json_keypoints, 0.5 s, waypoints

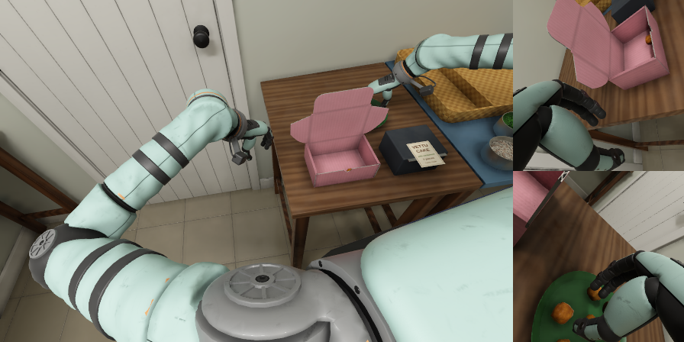R 549 -253 76, 6 -3 -100, 50 86 0, 37, tips 12 15 104, 18 64 105, 3 64 105. L 449 142 153, 8 4 -100, -42 91 0, 40, tips 12 -13 104, 18 -65 105, 4 -66 105. Base. Camera 50 226 614, 59 -11 -80, -30 -95 -9
{"right": {"points": [541.6, -249.1, 196.1, 534.7, -277.6, 76.4, 563.2, -228.8, 76.5], "thumb": [12.3, 14.7, 104.4], "index": [18.2, 63.6, 104.9], "middle": [3.3, 64.0, 105.1]}, "left": {"points": [439.6, 138.0, 272.5, 436.4, 169.4, 152.9, 461.4, 115.3, 152.9], "thumb": [12.3, -13.4, 104.0], "index": [17.7, -65.4, 105.2], "middle": [3.5, -65.9, 105.0]}, "base": [0.0, 0.0, 0.000]}

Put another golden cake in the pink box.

{"right": {"points": [543.1, -248.5, 139.9, 535.6, -277.0, 20.1, 564.7, -228.1, 20.2], "thumb": [12.4, 14.4, 104.4], "index": [18.2, 63.7, 104.9], "middle": [3.3, 64.4, 105.0]}, "left": {"points": [439.8, 138.1, 272.3, 436.6, 169.4, 152.7, 461.5, 115.2, 152.8], "thumb": [12.3, -13.2, 104.0], "index": [17.7, -65.6, 105.2], "middle": [3.6, -66.0, 104.9]}, "base": [0.0, 0.2, 0.000]}
